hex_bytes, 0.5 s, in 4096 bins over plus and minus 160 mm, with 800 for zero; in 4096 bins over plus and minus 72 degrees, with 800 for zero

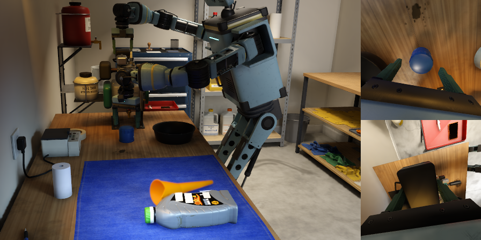R -295 226 1985, 0 100 0, 98 0 18, 75. L -224 492 1580, 0 100 0, -94 0 34, 95. Base. Camera 1353, 1 29 96, 100 -2 0

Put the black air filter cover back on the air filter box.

7FF7FF79B800800800637800800800800800800224800800800
